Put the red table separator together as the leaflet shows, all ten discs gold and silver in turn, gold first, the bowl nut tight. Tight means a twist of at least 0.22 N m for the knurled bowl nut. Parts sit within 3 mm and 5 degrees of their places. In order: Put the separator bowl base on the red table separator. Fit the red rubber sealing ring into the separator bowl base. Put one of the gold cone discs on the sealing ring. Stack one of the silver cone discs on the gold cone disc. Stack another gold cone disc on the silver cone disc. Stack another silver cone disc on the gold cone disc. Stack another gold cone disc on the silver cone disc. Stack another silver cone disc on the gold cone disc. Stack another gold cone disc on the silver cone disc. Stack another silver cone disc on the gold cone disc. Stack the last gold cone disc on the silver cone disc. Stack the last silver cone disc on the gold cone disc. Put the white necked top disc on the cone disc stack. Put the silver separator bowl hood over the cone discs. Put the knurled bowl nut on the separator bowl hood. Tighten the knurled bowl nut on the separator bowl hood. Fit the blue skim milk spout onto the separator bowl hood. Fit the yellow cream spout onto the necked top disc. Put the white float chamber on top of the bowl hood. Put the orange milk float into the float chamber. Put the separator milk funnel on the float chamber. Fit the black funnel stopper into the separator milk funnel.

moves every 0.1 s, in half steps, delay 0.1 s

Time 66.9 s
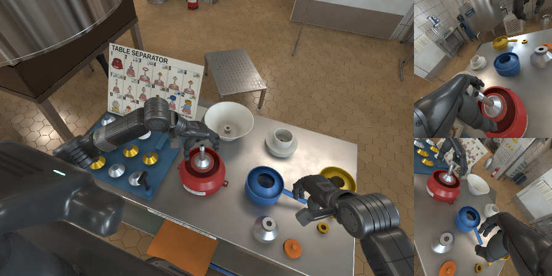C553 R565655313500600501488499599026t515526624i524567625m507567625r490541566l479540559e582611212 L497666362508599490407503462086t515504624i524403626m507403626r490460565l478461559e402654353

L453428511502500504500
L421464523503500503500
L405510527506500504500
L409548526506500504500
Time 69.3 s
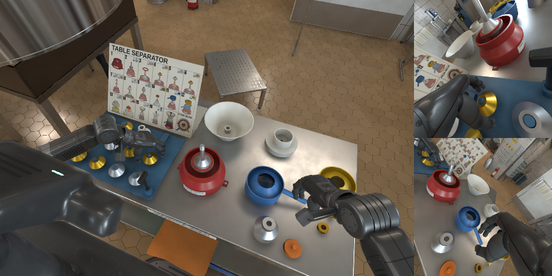C553 R565655312500600501488499599026t515526624i524567625m507567625r490541566l479540559e582611212 L448697377500600500407500462072t515497624i524409626m506410626r490460565l478461559e357657334

Lt500499500
Lt500496500i500504500m500503500
L498500501t500495500i500510500m500505500
Lm500505500
L498500501t500496500i500503500m500505500
Lt499500500m500501500
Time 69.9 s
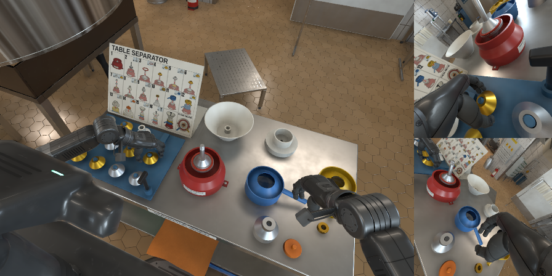C553 R565655312500600501488499599026t515526624i524567625m507567625r490541566l479540559e582611212 L448697377500600500407500462060t515492624i524417626m506415626r490460566l479461559e357657334

Lt500497500i500501500m500501500r500500499l500500499
Lm500501500r500500498
Ll500499498
Lt500498500i500502500m500502500r500500498
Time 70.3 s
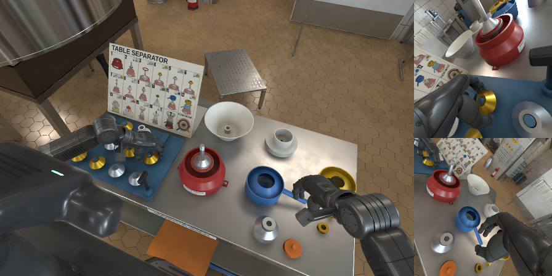C553 R565655312500600501488499599026t515526624i524567625m507567625r490541566l479540559e582611212 L448697377500600500407500462057t515489624i524418626m506417626r490460565l479461558e357657334

Lt500498500
Lt499500500i500499500m500499500r499500500
Lt500504500i500495500m500495500r500500502l500500501
Lt500506500i500493500m500493500r500500502l500500502
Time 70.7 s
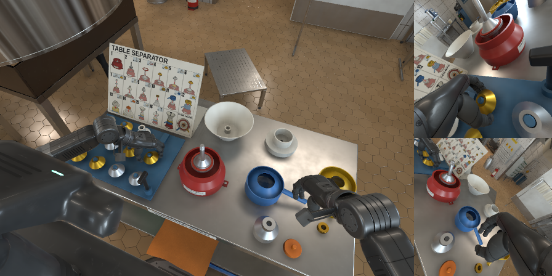C553 R565655312500600501488499599026t515526624i524567625m507567625r490541566l479540559e582611212 L448697377500600500407500462056t515489625i524418626m506418626r490460563l479460557e357657334

Lm500494500r500500502
Lt500503500
Lr500500501l500501501
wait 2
L500500500t500495500i500503500m500505500
hold
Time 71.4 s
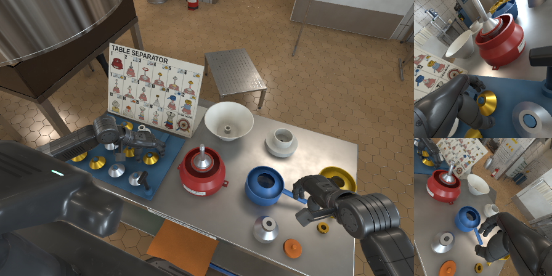C553 R565655312500600501488499599026t515526624i524567625m507567625r490541566l479540559e582611212 L448697377500600500407500462068t515495625i524412626m506411626r490460566l478461560e357657334

Li500503500m500505500
L500498500t500496500i500503500m500504500
Li500503500
Li500503500
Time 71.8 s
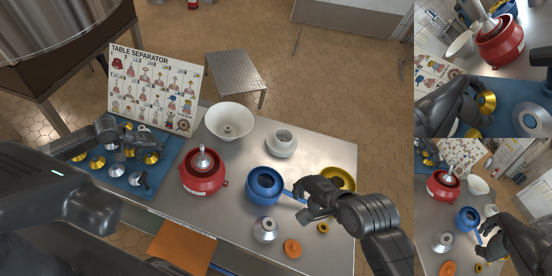C553 R565655312500600501488499599026t515526624i524567625m507567625r490541566l479540559e582611212 L448697377500600500407500462057t515489625i524416626m506418626r490460566l478461560e357657334

Lt500498500i500500499m500502500r500500499l501500499
Lt500499500i500501500m500500499r499500500l501500500
Li500501500r500500501
Lm500499500r500500501
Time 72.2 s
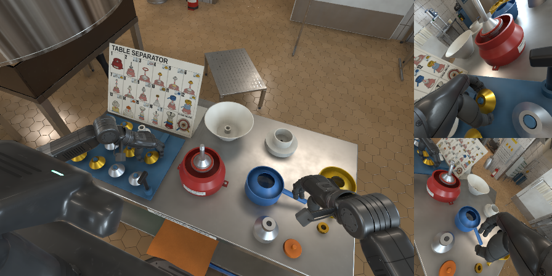C553 R565655312500600501488499599026t515526624i524567625m507567625r490541566l479540559e582611212 L448697377500600500407500462054t515488625i524417625m506420625r490460565l479461559e357657334

Lt500506500i500495500m500494501
Lt500508500i500493500m500492501
Lm500494500
hold
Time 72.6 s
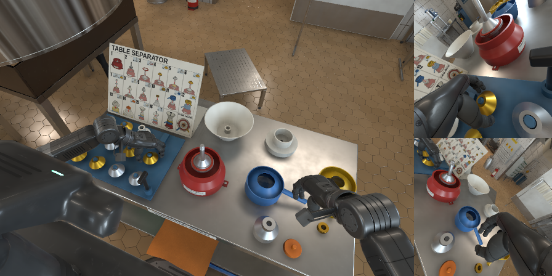C553 R565655312500600501488499599026t515526624i524567625m507567625r490541566l479540559e582611212 L448697377500600500407500462066t515494625i524413626m506412626r490460566l479461560e357657334

hold
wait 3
L500478500
L498456501
L497450499
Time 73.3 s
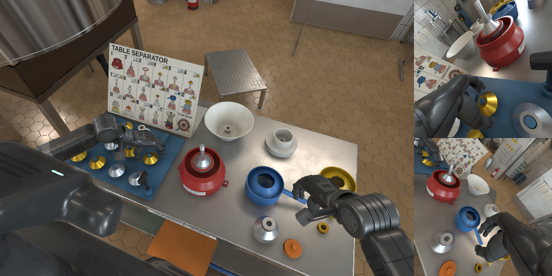C553 R565655312500600501488499599026t515526624i524567625m507567625r490541566l479540559e582611212 L448694377500600500407500462069t515495625i524412626m506411626r490460566l479461560e357657335

L497456499
L498474501
L500490500
hold
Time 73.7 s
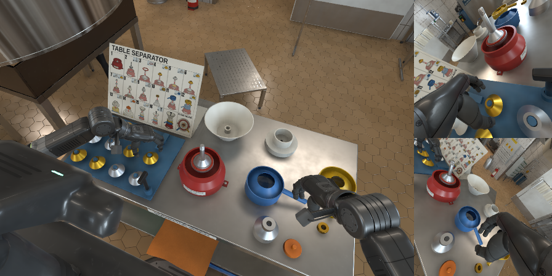C553 R565655312500600501488499599026t515526624i524567625m507567625r490541566l479540559e582611212 L448687377500600500407500462069t515495625i524412626m506411626r490460566l479461560e356654337

hold
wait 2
L498512501
L498526501
L500534500499502498500
